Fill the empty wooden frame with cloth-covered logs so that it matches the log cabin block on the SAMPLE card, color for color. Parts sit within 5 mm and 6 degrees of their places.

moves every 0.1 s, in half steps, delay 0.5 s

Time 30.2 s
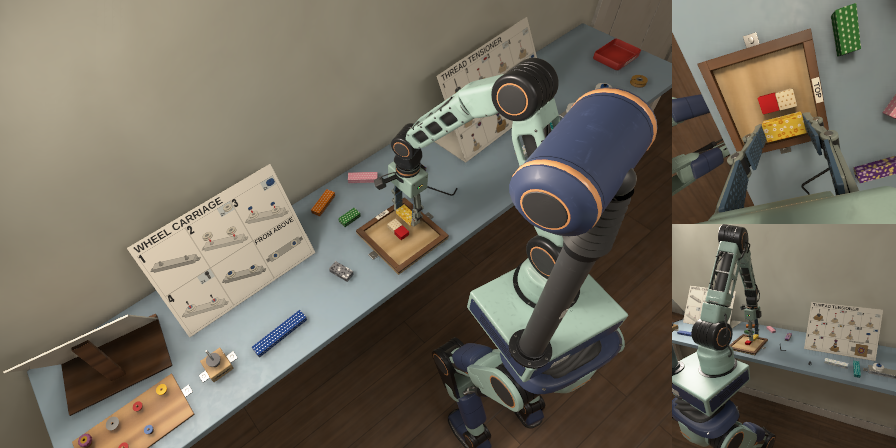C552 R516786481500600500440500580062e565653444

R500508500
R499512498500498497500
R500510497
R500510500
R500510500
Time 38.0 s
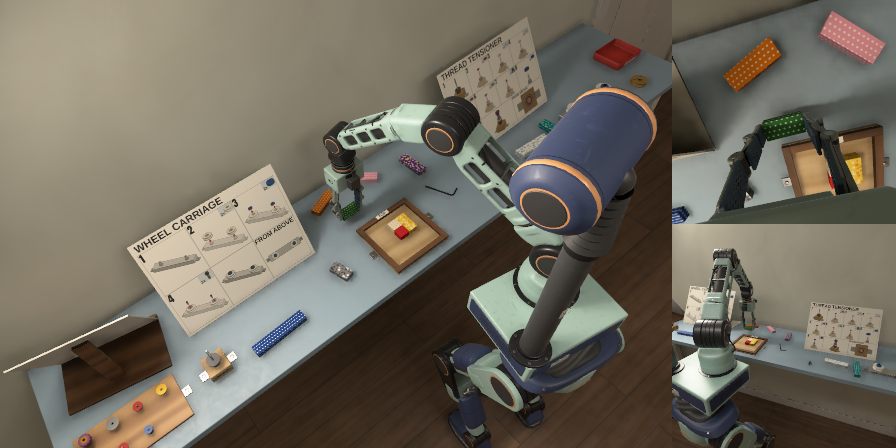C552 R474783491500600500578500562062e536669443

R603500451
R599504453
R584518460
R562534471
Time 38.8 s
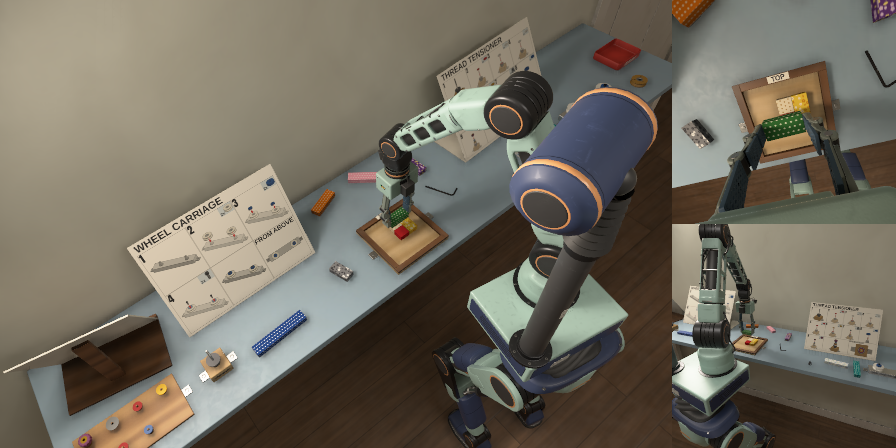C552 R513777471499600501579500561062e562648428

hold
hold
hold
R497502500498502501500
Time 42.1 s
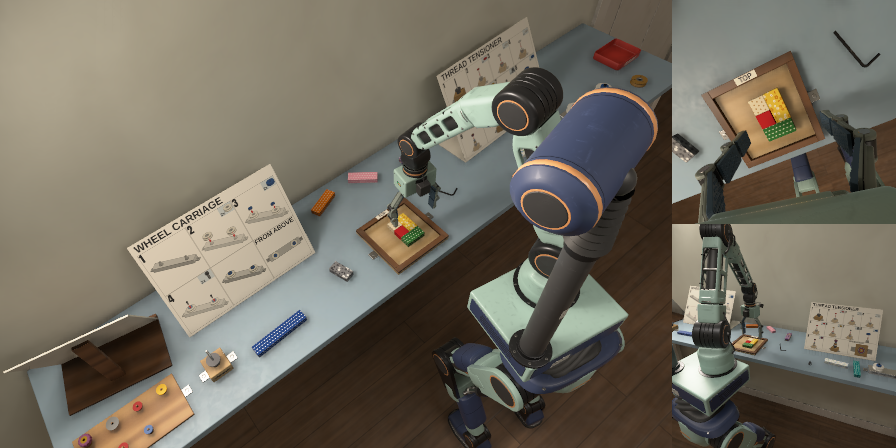C552 R520779478500600500590500543113e562648431

R506500587503550500500
R509502587502550499500
R507502586500548500500
R507500586501548502500
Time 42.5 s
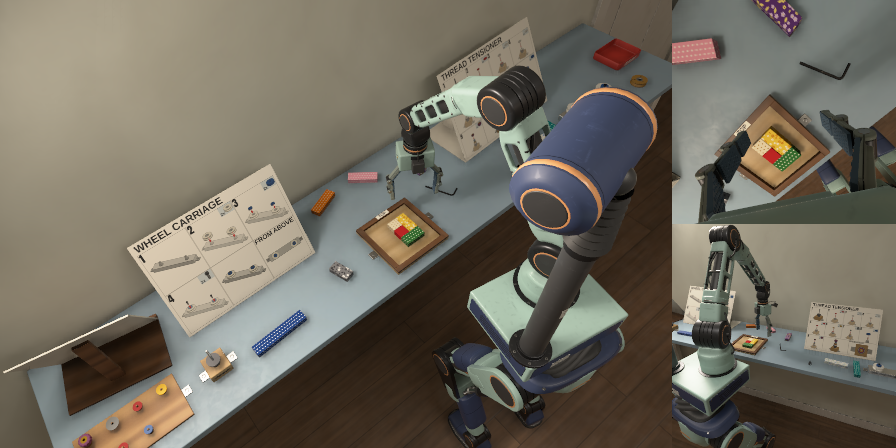C552 R522779500500600499600500501113e557654441

R507502586503550500500
R506508581503548500500
R507520570503540500500
R505528556501532502500
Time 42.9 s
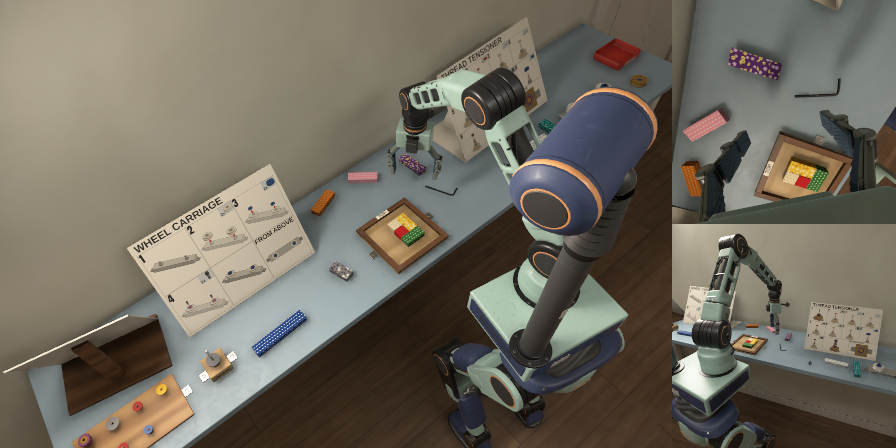C552 R524779519500600499593499463113e551663451

R501534536501520502500
R501534520503510500500e486528514
R501524507503504500500
R500510500
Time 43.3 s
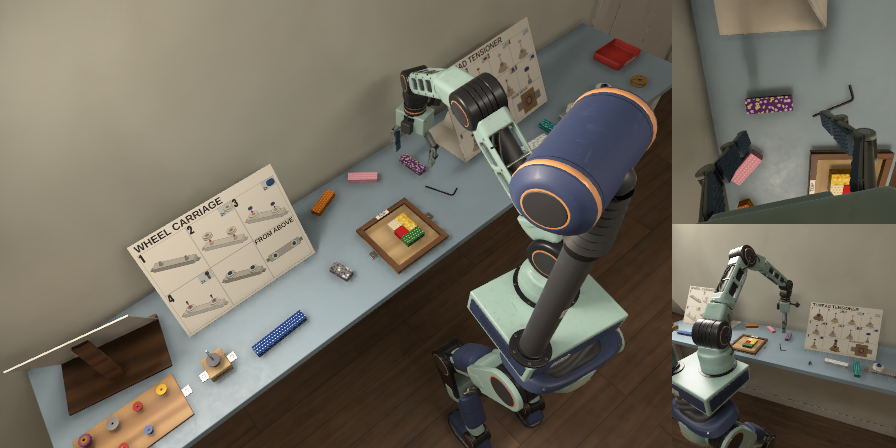C552 R526781536501600500574499433113e548673461

R499504498
hold
hold
hold
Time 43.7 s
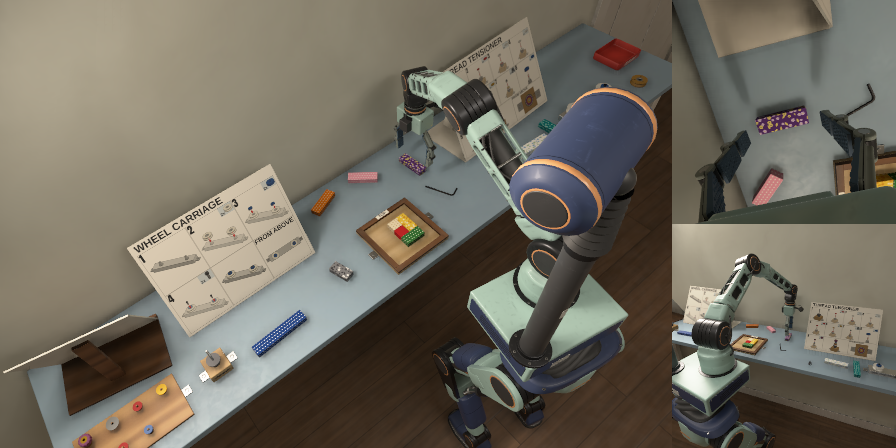C552 R526787542500600500567500425114e546680466

R498506501
R496516501500502500500
R496528501
R497534500
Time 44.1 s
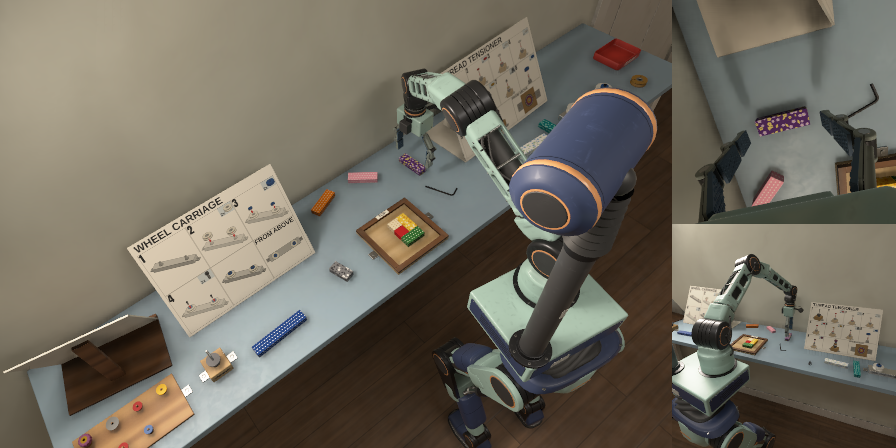C552 R526788542500600500567500426114e546680465

R498530501
R501520502
R500510500
R500504500
hold
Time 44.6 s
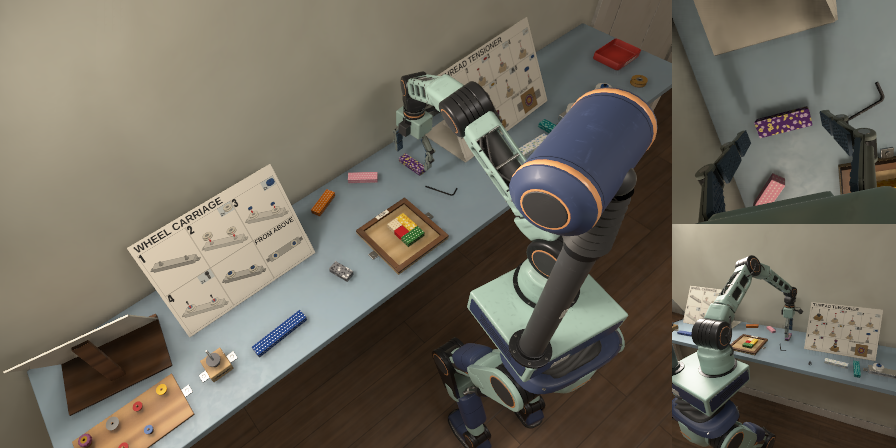C552 R525791542500600500566500425113e545682466

R500500500500500500474
hold
hold
hold
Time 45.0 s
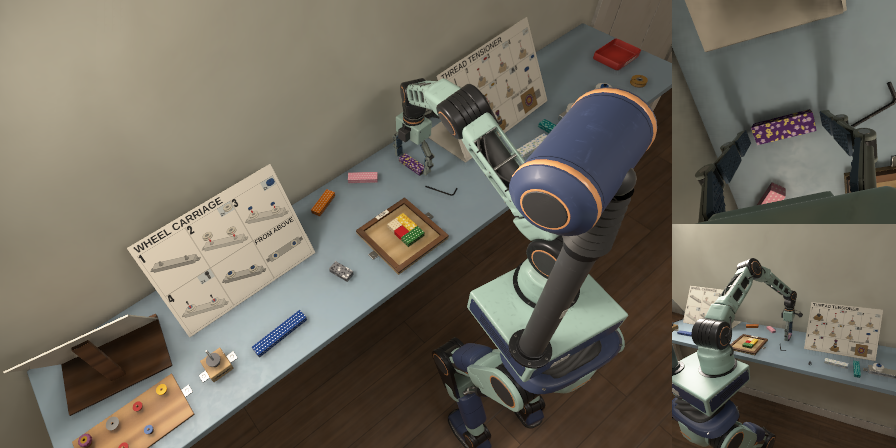C552 R525796542500600500566500425114e544684468

hold
hold
hold
hold
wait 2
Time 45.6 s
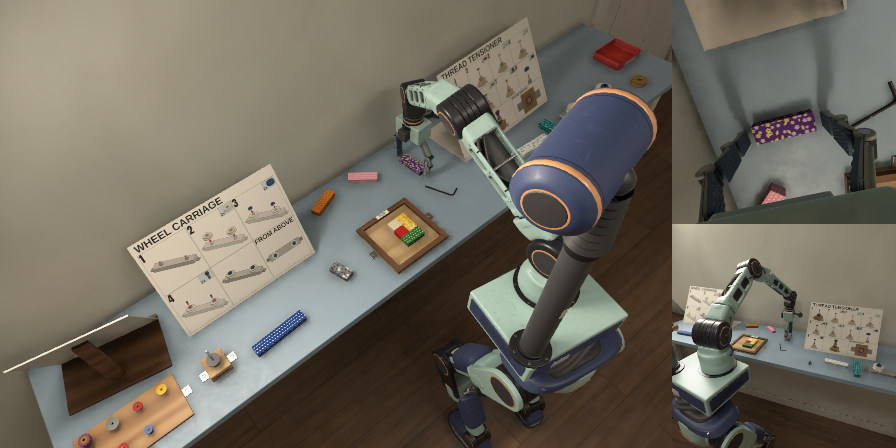C552 R525796542500600500566500425111e544684468

hold
R500500500500500500504
hold
hold
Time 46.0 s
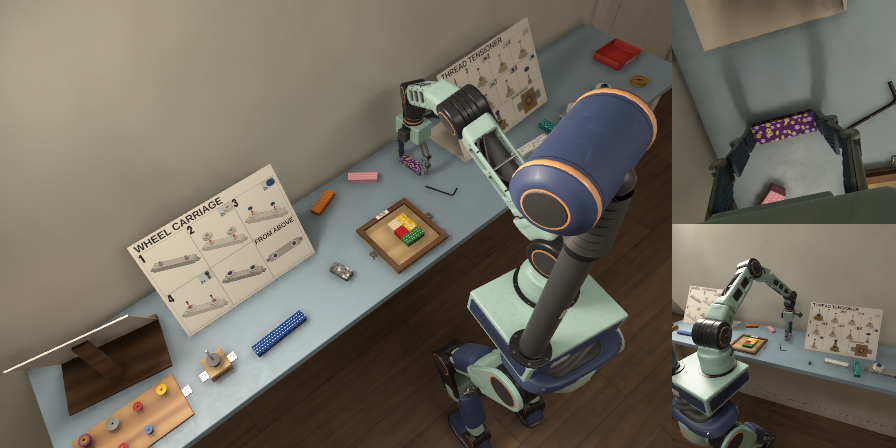C552 R525796542500600500566500425094e544684468

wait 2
R500490500
R500476500
R500454497
R498438491
R492434472
R486440449499502498500
R479460423499504498500
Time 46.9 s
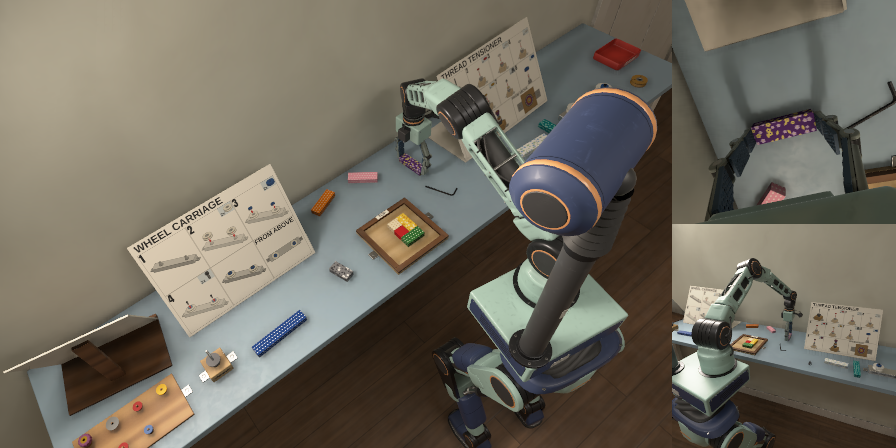C552 R525795542500600500566500425094e544683467

R474480401
R470494391499502498500
R469498390499504498500
R469500390
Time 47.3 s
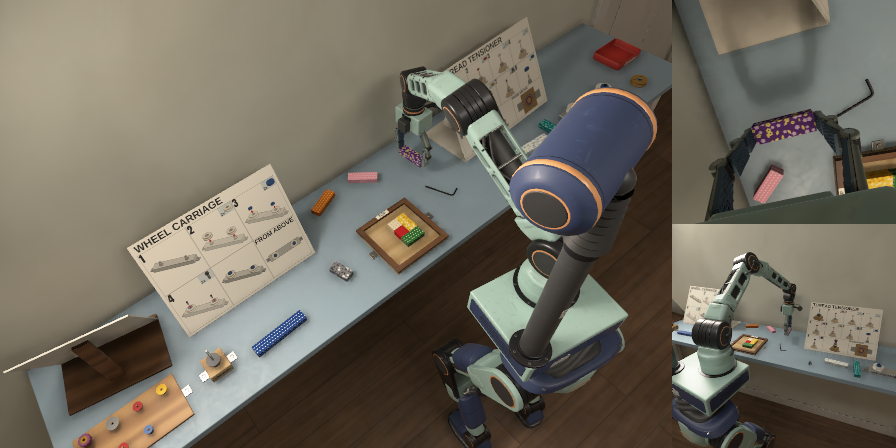C552 R524782538500600501566501425094e546673460

R471498388498504501500
R472498390498504501500
R470500391497504500500
R469502393
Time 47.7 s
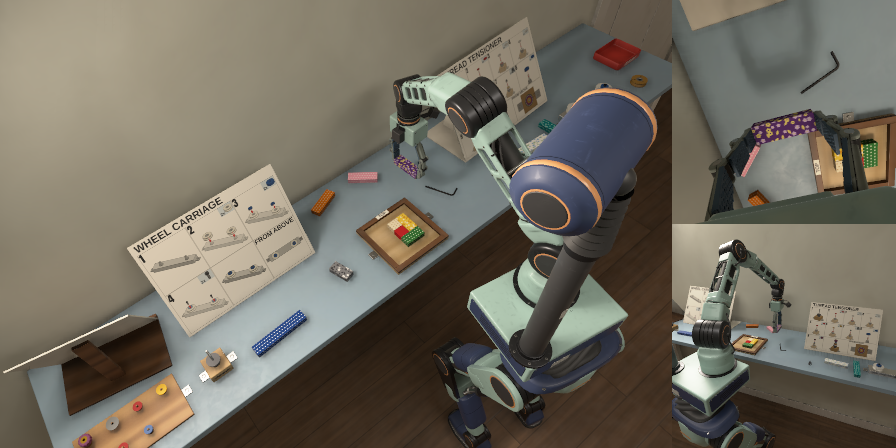C552 R518778516500600501564500423094e545662444

R473506397499502498500
R478520416500502500500
R482534436498502501500
R490540461
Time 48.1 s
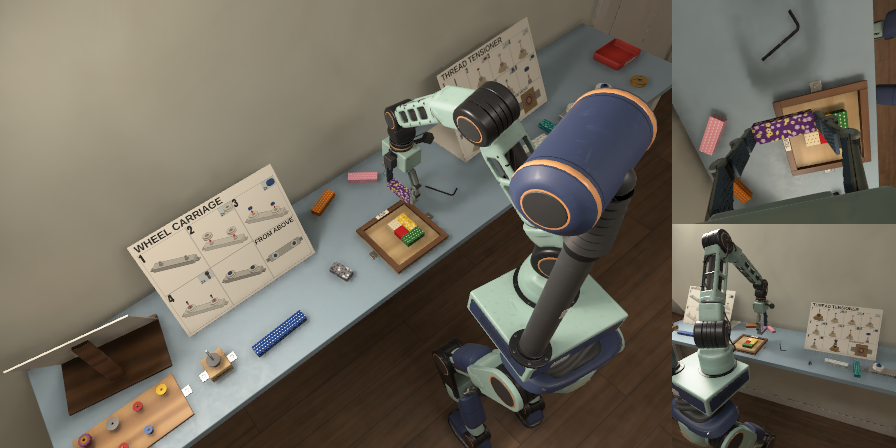C552 R511778492500600501562501421094e547655430

R496536483
R498524494
R499512498
R500504500
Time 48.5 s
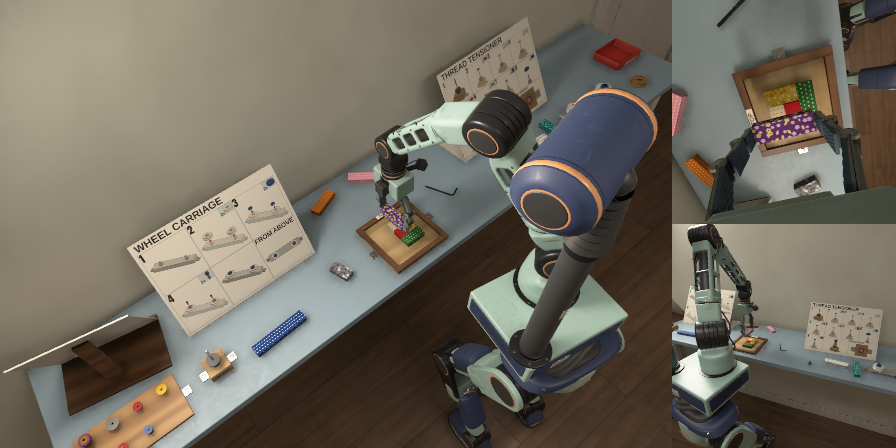C552 R506780473500600501560500420094e548653422

hold
hold
R502502499
R502506499
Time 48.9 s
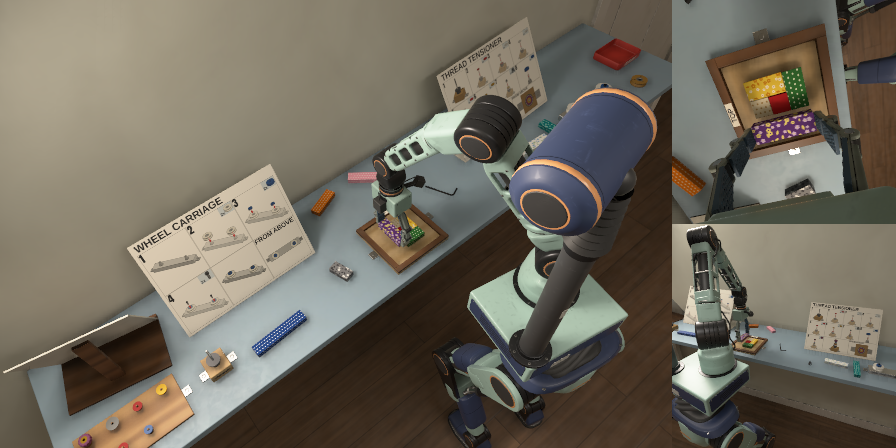C552 R504788467500600500560500420094e544655422

R502510499
R502512499
R500512500
R500510500
R501508502
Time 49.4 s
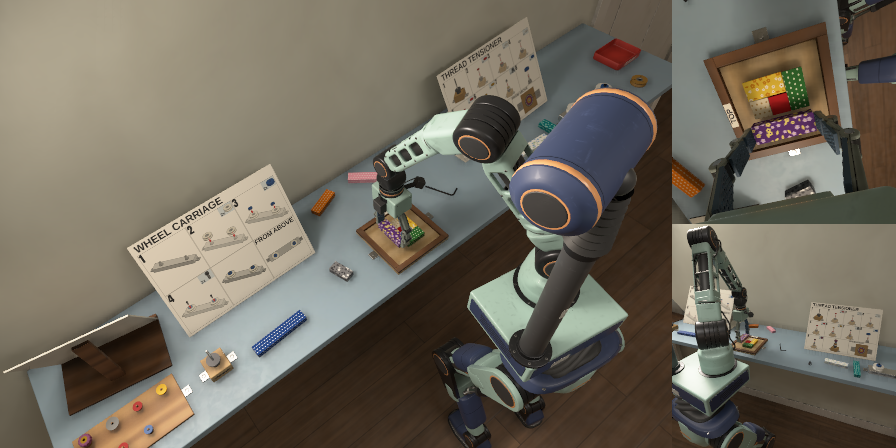C552 R504788467500600500560500420094e544655422

R501510502
R500512500
R500510500
R501508502
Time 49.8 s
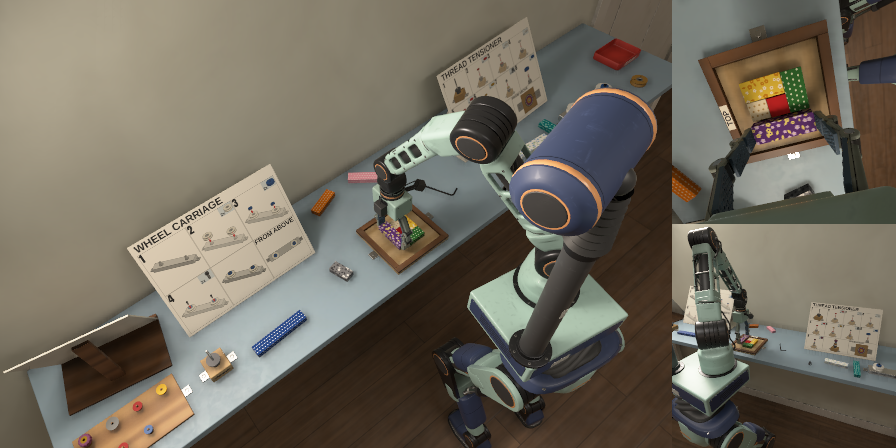C552 R505791467500600500560500420094e543656423

R501508502
R501506502498500501510
hold
R500500500500500500500
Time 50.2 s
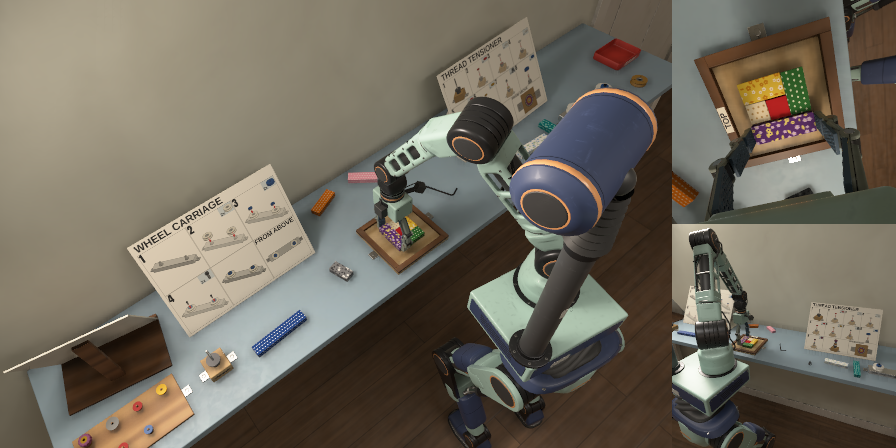C552 R505793467500600500560500420094e542657424

hold
R500500500
hold
hold
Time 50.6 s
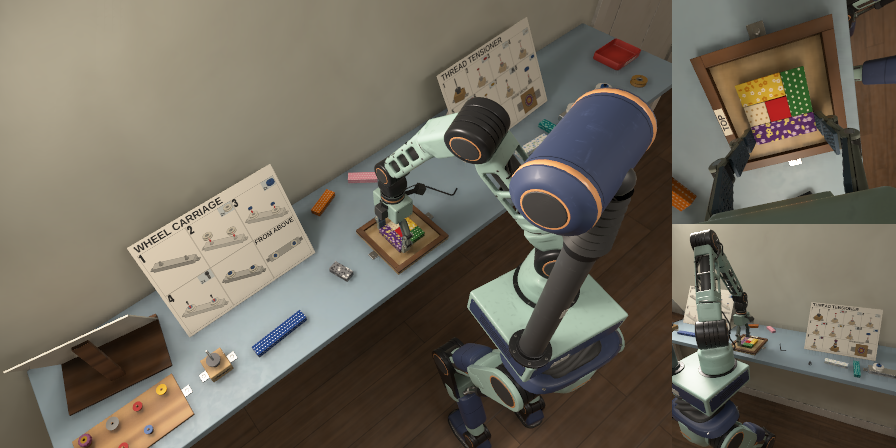C552 R505795468500600499560500420097e541658425

hold
R500490500
R500478500
R498458504500498500500
R495442512500496500500
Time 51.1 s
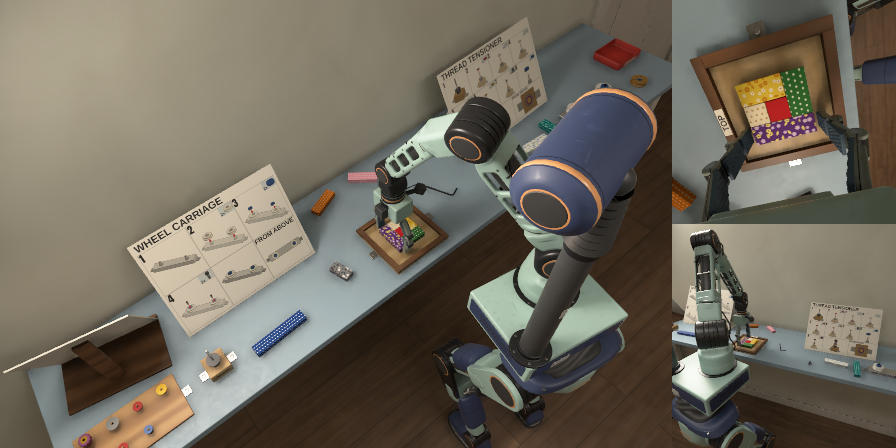C552 R505795468500600499560500420105e541658425

R487444534502486499500
R480458559503476495500
R470476586505466493500
R465490601506460492500
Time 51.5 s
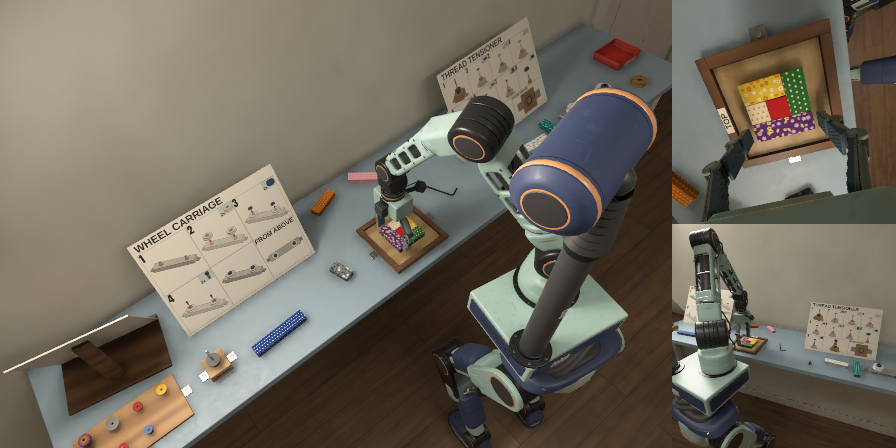C552 R505790468499600499560500420105e544656423

R463498608509458492500
R465498606512458495500
R465496606513458497500
R465498606513458497500
